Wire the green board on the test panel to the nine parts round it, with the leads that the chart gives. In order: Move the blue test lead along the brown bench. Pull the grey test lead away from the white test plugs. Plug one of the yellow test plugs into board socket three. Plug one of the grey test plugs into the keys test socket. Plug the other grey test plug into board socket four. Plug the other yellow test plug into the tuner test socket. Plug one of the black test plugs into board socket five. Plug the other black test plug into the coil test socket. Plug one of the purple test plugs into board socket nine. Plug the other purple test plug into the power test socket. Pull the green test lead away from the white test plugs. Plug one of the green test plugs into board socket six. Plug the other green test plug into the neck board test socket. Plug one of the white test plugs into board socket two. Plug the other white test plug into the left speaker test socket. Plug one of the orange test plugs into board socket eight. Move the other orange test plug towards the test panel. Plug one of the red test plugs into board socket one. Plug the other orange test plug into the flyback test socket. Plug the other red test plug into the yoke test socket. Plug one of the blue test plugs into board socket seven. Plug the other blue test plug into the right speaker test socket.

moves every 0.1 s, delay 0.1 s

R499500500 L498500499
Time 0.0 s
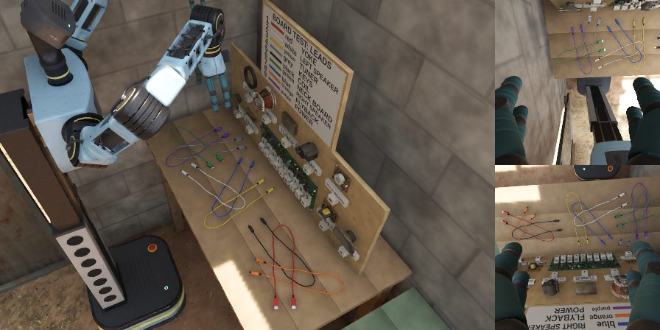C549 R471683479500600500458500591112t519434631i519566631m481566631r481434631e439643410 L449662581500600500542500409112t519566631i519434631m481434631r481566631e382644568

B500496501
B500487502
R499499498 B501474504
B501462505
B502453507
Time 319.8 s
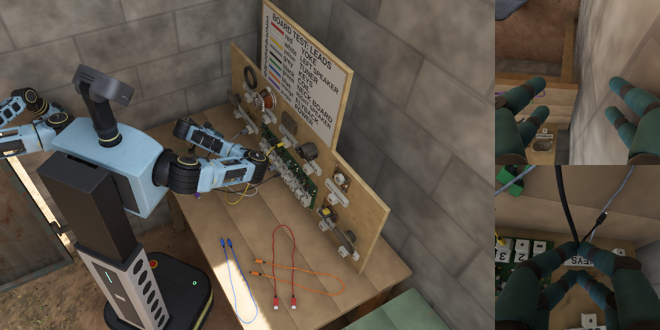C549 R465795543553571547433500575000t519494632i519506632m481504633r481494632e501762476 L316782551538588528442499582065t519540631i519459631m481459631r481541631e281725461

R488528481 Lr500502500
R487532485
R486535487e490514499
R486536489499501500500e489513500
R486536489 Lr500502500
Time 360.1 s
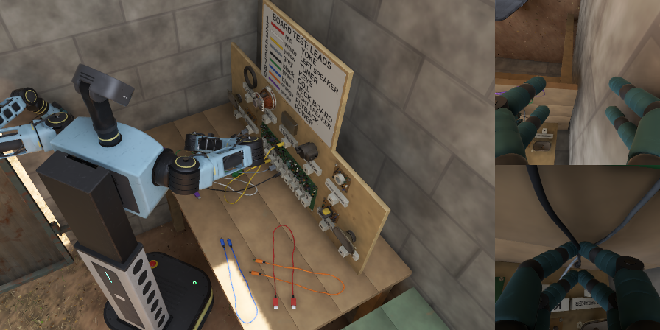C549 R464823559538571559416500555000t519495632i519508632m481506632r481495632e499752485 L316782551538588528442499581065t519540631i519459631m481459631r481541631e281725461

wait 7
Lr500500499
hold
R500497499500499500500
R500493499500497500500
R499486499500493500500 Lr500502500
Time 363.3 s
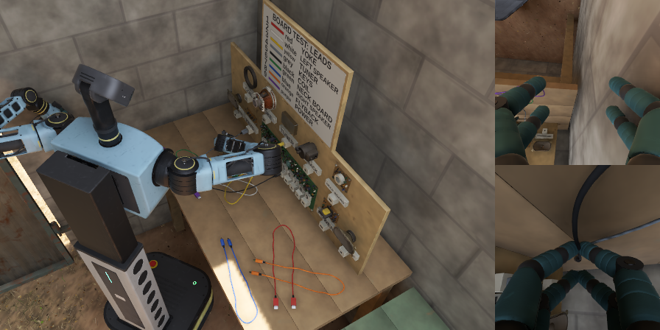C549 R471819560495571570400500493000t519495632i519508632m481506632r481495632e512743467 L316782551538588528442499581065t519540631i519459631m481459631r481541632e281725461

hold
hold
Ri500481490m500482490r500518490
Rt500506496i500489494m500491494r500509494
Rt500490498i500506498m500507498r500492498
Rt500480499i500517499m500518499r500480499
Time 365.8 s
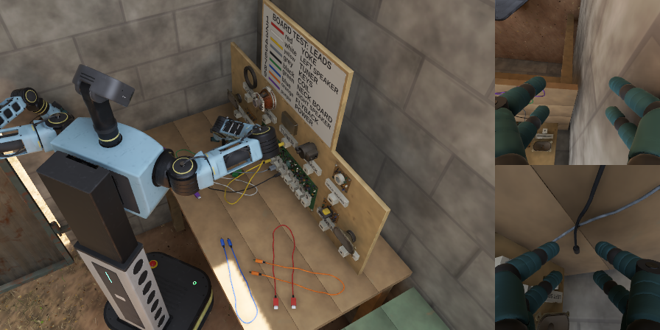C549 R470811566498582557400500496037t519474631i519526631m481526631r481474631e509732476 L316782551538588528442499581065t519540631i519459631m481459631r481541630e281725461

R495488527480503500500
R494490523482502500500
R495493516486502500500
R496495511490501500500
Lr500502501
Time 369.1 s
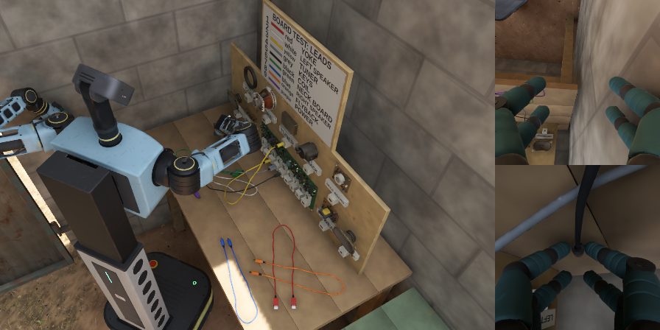C549 R470824589496574567400500493014t519485631i519515631m481514631r481486631e495743491 L316782551538588528442499581065t519540631i519459631m481459631r481541631e281725460

R500499499501500500500t500499500i500501500m500495500r500505500
Rt500499500m500495500 Lr500501500
Rm500495500r500505500
Rt500501500i500498500m500499500r500501500
Rt500506498i500490497m500493497r500507497
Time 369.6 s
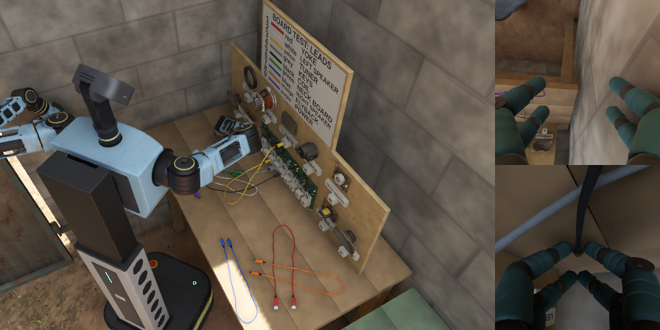C549 R470824589496574568400500493013t519487631i519515631m481507631r481492631e496744491 L316782551538588528442499581065t519540631i519459631m481459631r481541631e281725460

Rt500511496i500483494m500486493r500514493
Rt500514494i500480491m500482490r500518490
hold
R499496498i500481491
R498492498501501500500r500517491
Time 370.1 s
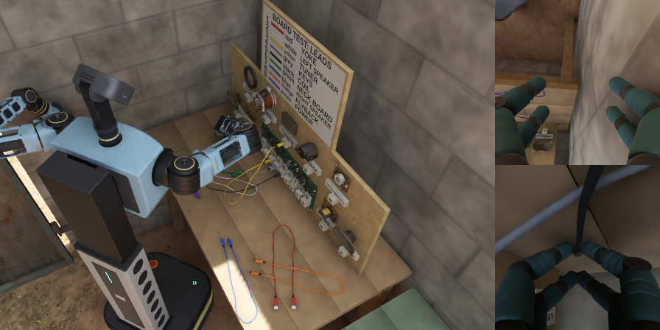C549 R470824589496573568400500493007t519489631i519512631m481505630r481494630e496744491 L316782551538588528442499581065t519540631i519459631m481459631r481542631e281725460

R497485497502502501500 Lr500499500
R495477496503504501500 Lr500499500
R494470493504506500500 Lr500499500
R494464492504509500500 Lr500501500
R495461489505513500500e510490492 Lr500501500
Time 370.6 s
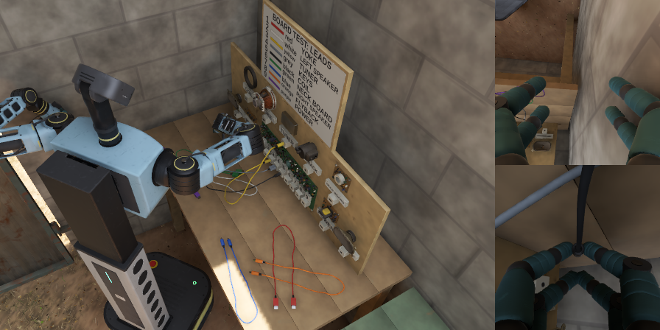C549 R469820589497572569400500496007t519489631i519512631m481505630r481494630e498742489 L316782551538588528442499581065t519540631i519459631m481459631r481541631e281725460

R497458488505517500500
R499458486505521499500
R500458484505524499500
R501457484505526499500
R501457483505527499500
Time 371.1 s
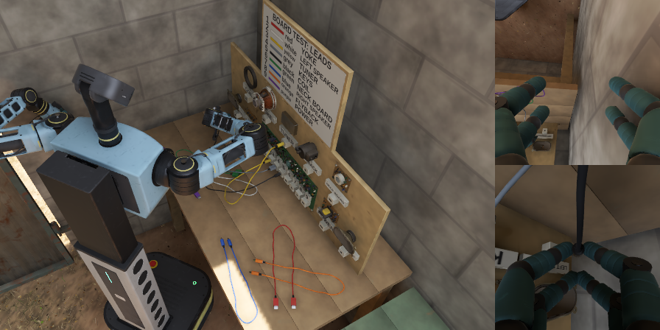C549 R468804584512568573401500516007t519489631i519512631m481505630r481494630e502738486 L316782551538588528442499581065t519540631i519459631m481459631r481541631e281725460

R500458483504527498500
R500458483504527497500e489485513
R500458483504527497500e486484516
R500459482504527497500e484484516
R500458482504527497500
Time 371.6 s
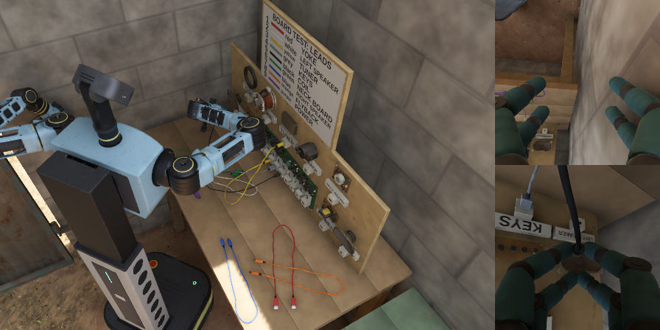C549 R468786578541562567415500552007t519489631i519512631m481505630r481494630e499734489 L316782551538588528442499581065t519540631i519459631m481459631r481541631e281725460

R501459483503527496500
R505464487502525496500
R510470491502523497500
R518480498501520497500
R526490504501517498500 Lr500501499
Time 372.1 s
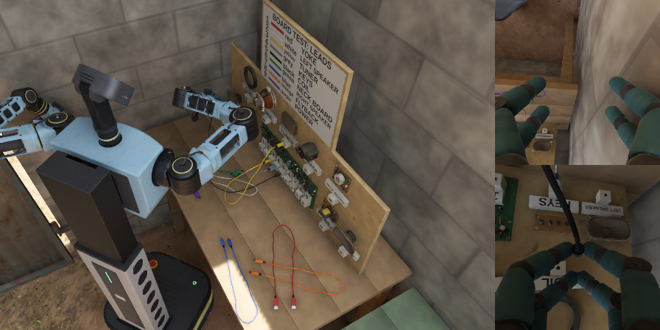C549 R470771572563558552437500577007t519489631i519512631m481505630r481494630e493729494 L316782551538588528442499581065t519540631i519459631m481459631r481541631e281725461

R531498509501513499500
R532503511501509499500
R527504509500506500500
R520504507500504500500 Lr500502500
hold
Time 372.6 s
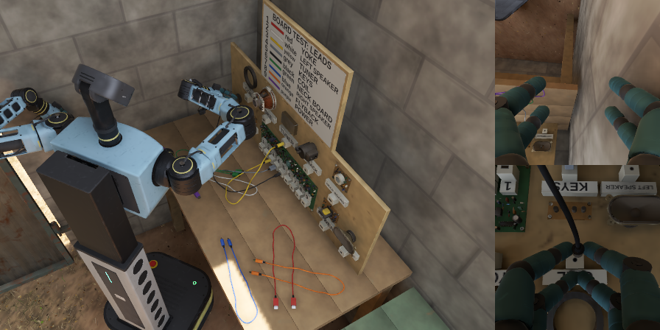C549 R481770575572556540451500587007t519489631i519512631m481505630r481494630e492729496 L316782551538588528442499581065t519540631i519459631m481459631r481540631e281725460

hold
Lr500502500
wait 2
Lr500502500
hold
R503498500t500519491i500470483m500474483r500526483
R506496501t500526485i500461472m500465472r500535472
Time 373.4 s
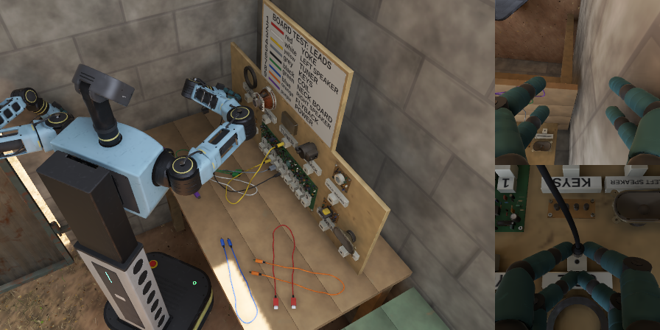C549 R484770576573556539453500588007t519489631i519512631m481505630r481494630e492729496 L316782551538588528442499581065t519540631i519459631m481459631r481541631e281725460

R510494503t500526484i500461471m500464471r500536471
R511493503500499501500t500526484 Lr500501500
R511493504i500461471
R511495503t500521489i500466478m500470479r500530479
R509497503t500515493i500474485m500478486r500523486
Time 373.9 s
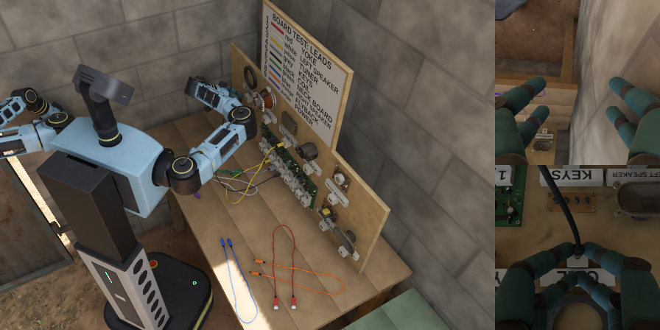C549 R487769577572557539453500588006t519490630i519512631m481505630r481495630e493729495 L316782551538588528442499581065t519540631i519459631m481459631r481542631e281725460

R507498502t500511495i500479489m500483490r500517490
R506499501
R505499501i500479490e499496501
R504500501
R503499501
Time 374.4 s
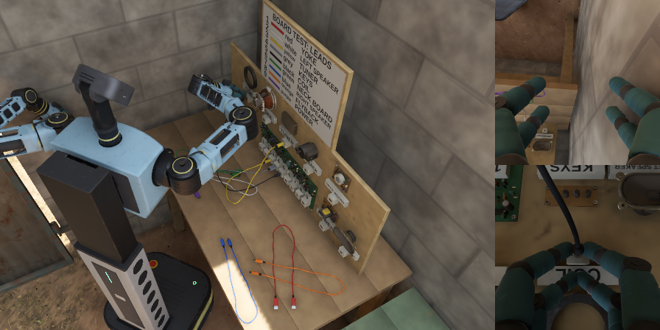C549 R490768578572557539452500588007t519489630i519512631m481505630r481495630e493728494 L316782551538588528442499581065t519540631i519459631m481459631r481542631e281725460

R503499501 Lr500500499
R504499500
R504500500t500514494i500478488m500480489r500520489
R505500501t500517492i500474485m500477485r500523485 Lr500501500
Rt500519490i500470482m500473482r500527482 Lr500502500
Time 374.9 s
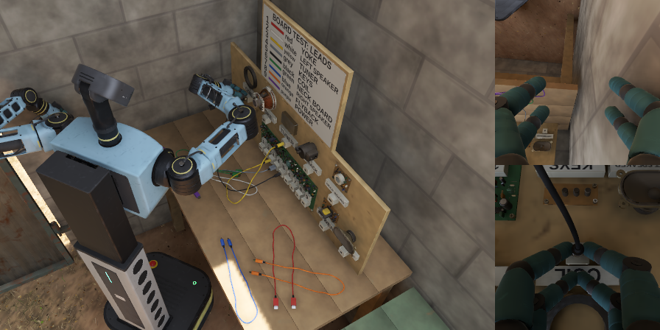C549 R490768579572557539452500588007t519489630i519512631m481505630r481495630e493727494 L316782551538588528442499582065t519540631i519459631m481459631r481540631e281725461

R504500500500500500500t500522488i500467478m500470478r500530478
R504500500t499524487i500464475m500467475r500533475
Rt499526485i500461471m500464471r500536471 Lr500502500
hold
hold
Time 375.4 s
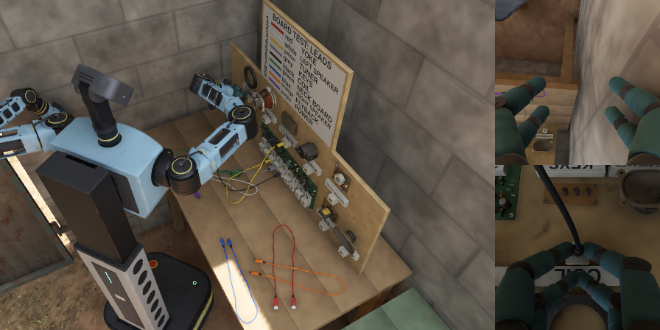C549 R491768579572557539452500588006t519490630i519512631m481505630r481495630e493728494 L316782551538588528442499582065t519540631i519459631m481459631r481541631e281725461

hold
R504501500
R504501501
R505501501
R507501502
R508501503
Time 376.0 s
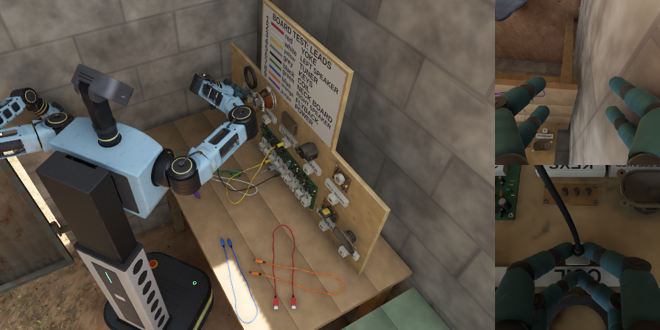C549 R491768579572557539452500588006t519490630i519511630m481505630r481495630e493728494 L316782551538588528442499582065t519540631i519459631m481459631r481541631e281725461

R510501503
R511501504
R511501504
R512501504
hold
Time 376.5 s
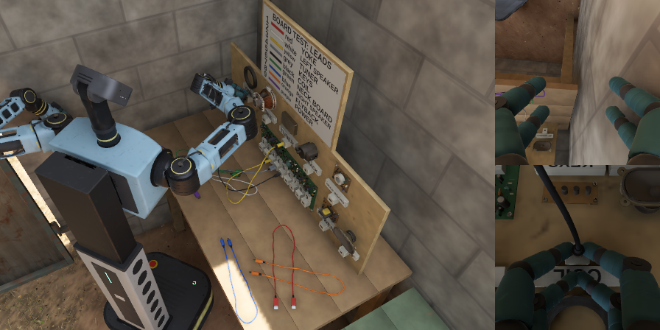C549 R492768580572558539452500588006t519490630i519511630m481505630r481495630e494728494 L315782551538588528442499581065t519540631i519459631m481459631r481541631e281725461

hold
R505500501
R501500499
R499500498
R497500497
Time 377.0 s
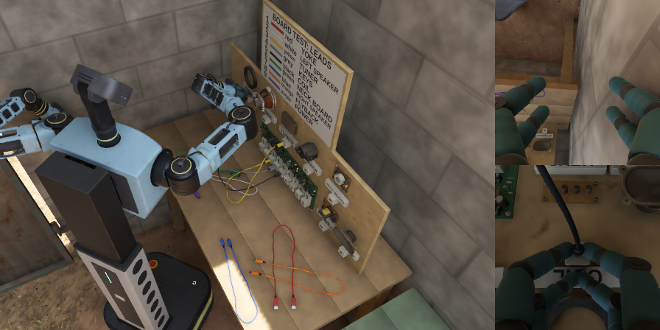C549 R492768580572558539452500588006t519490630i519511630m481505630r481495630e494728494 L315782551538588528442499581065t519540631i519459631m481459631r481542631e281725460

R497500497 Lr500500501
hold
Rt500521489i500467478m500470478r500530478
R498499497m500470479r500529479
Rt501523487i500464474m500467475r500533475
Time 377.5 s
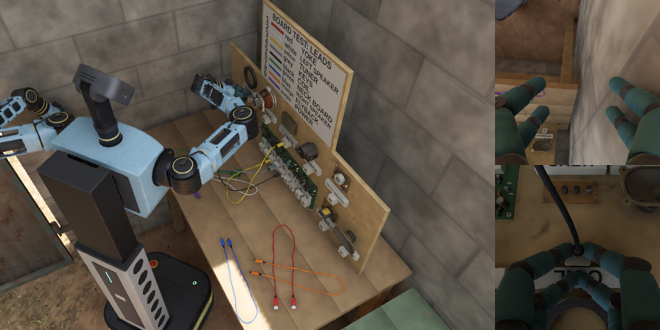C549 R492768580572557539452500588006t518490630i519511630m481505630r481495630e493728494 L316782551538588528442499581065t519540631i519459631m481459631r481541632e281725461

Rt501526485i500461471m500465471r500535471 Lr500500499
R500499498
hold
hold
hold
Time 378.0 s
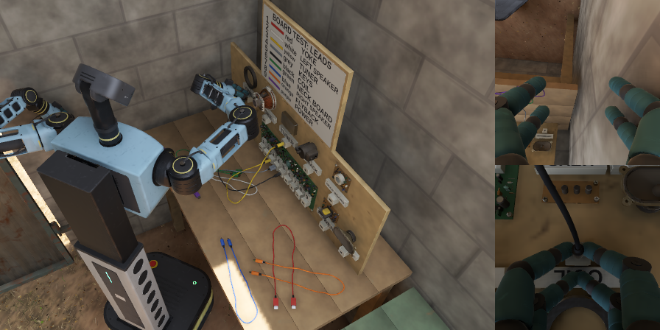C549 R492768580572557539452500588006t519490630i519511630m481505630r481495630e494728494 L316782551538588528442499582065t519540631i519459631m481459631r481540631e281725460

Rt500522488i500465477m500469477r500531477
R498500498t500510496i500484492m500485492r500515492
R497500497t500499500i500501500m500501500r500499500
R496500497t500497500i500503500m500504500r500496500 Lr500502500
Rt500495500i500504500m500506500r500494500
R498499498t500485500i500514500m500518500r500482500
Rt500481500i500517500m500522501r500478501
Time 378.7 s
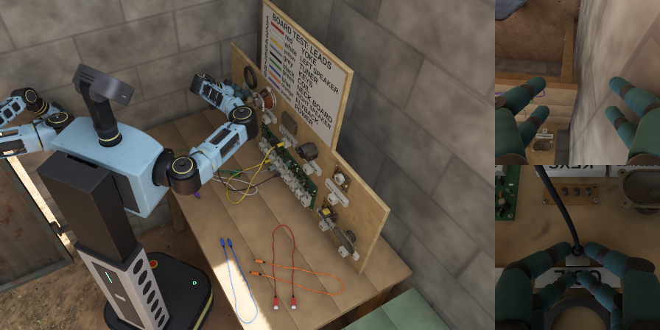C549 R491768579572557539452500588015t519485630i519516631m481510630r481490630e493728494 L316782551538588528442499582065t519540631i519459631m481459631r481541631e281725460

Rt500487501i500513500
Rt500495500i500506500
hold
Lr500501499
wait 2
R498498497
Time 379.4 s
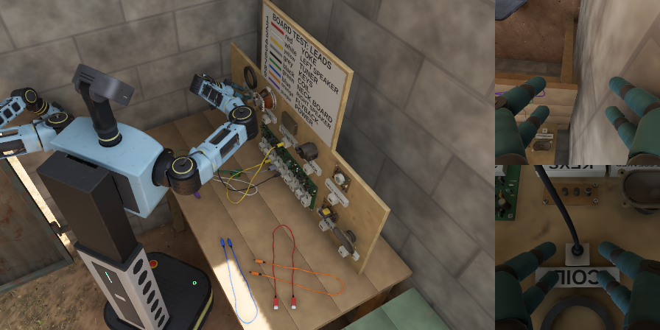C549 R491768579572557539452500588044t519470631i519530631m481530631r481470631e493728494 L316782551538588528442499581065t519540631i519459631m481459631r481540631e281725460

R494496495 Lr500502500
R486492491
R479488486
R474484478499497502500 Lr500502500
R473483469498494504500
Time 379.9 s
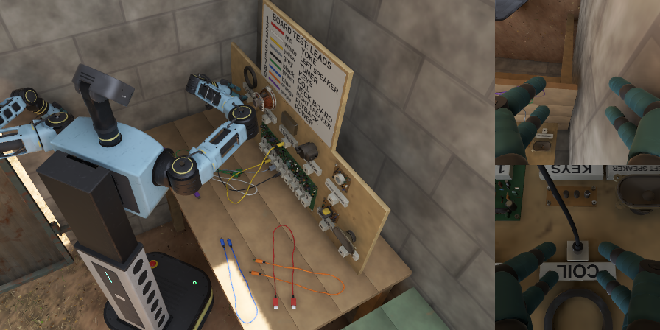C549 R487766577572557539452500588044t519470631i519530631m481530631r481470631e493727494 L316782551538588528442499581065t519540631i519459631m481459631r481541631e281725460

R476484458496490506500
R480486450494486508500e530491469
R485488444492483510500e535491460
R488489440491480511500
R489490438489479511500
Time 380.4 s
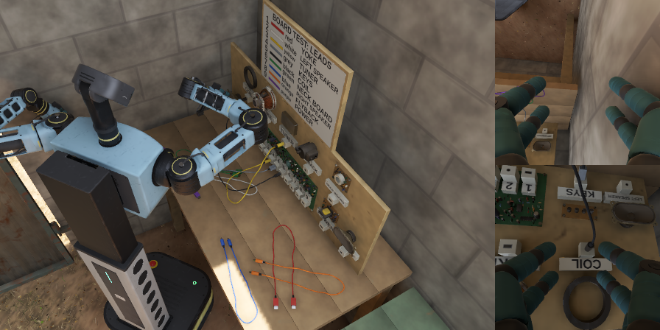C549 R478761562561564546440500580044t519470631i519530631m481530631r481470631e501724486 L316782551538588528442499581065t519540631i519459631m481459631r481541631e281725460

R489490438489479510500
R489490438488479510500
R488491439487479509500
R489492448487480508500
R491493461488481507500
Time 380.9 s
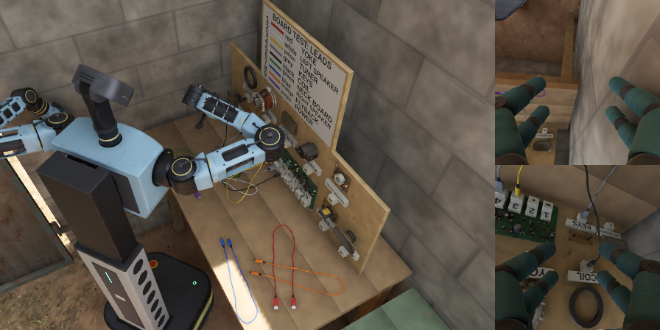C549 R472757537535579550418500558044t519470631i519530631m481530631r481470631e513723466 L316782551538588528442499581065t519540631i519459631m481459631r481541631e281725461

R494494475490485506500
R496496484493489504500
R497497491495493503500
hold
hold
